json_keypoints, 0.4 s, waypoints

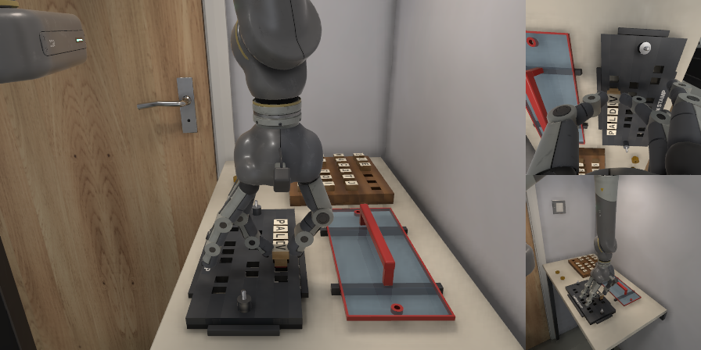R 438 -116 64, 1 4 -100, -98 20 0, 18, tips 0 -21 175, 30 97 176, 0 20 178, -30 101 175. Camera 347 -590 354, 13 92 -36, 99 -16 -4
{"arm": {"points": [436.8, -120.6, 184.2, 456.3, -119.9, 64.3, 419.2, -112.2, 64.3], "thumb": [0.0, -21.3, 175.5], "index": [30.3, 97.3, 175.7], "middle": [0.0, 19.9, 177.6], "ring": [-30.3, 100.8, 174.7]}}

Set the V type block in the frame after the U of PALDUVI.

{"arm": {"points": [436.9, -120.8, 175.8, 449.2, -118.7, 55.9, 426.5, -113.9, 55.9], "thumb": [0.0, -6.8, 169.8], "index": [30.3, 97.5, 175.7], "middle": [0.0, -2.6, 167.9], "ring": [-30.3, 106.7, 170.1]}}
